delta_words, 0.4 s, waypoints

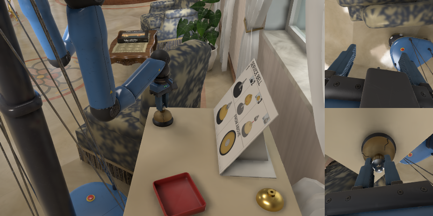R -25 657 1038, 0 100 0, -69 0 -73, 25. L -459 604 1504, 0 100 0, 67 0 -74, 94. Base. Camera 738, -2 54 84, 100 4 0

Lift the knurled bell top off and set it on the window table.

R up 12 ccw 10 close 25 L right 0 B500500500
